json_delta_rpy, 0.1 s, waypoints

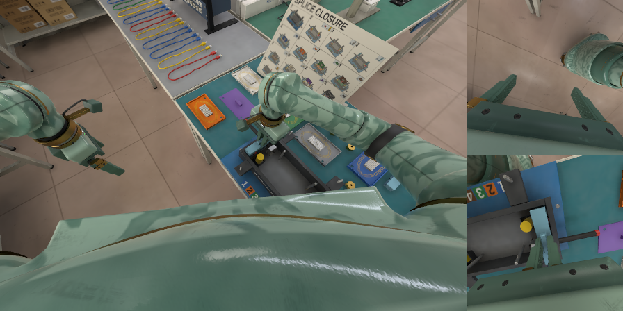R 370 -130 97, 1 1 -100, 87 50 1, 11. L 334 334 145, 0 -1 -100, -76 -65 1, 110. Base. Camera 122 -6 557, 40 -4 -92, -10 -99 0

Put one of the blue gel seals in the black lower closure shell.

{"right": {"position": {"x": -0.4, "y": 0.5, "z": -5.1}, "rotation": {"roll": 0.1, "pitch": 0.3, "yaw": -0.6}, "grip": 0.00}, "left": {"position": {"x": 0.4, "y": -0.1, "z": 0.5}, "rotation": {"roll": 0.1, "pitch": 0.1, "yaw": 0.2}}, "base": {"forward": 0.1, "left": 0.7, "turn_left": 0.0}}
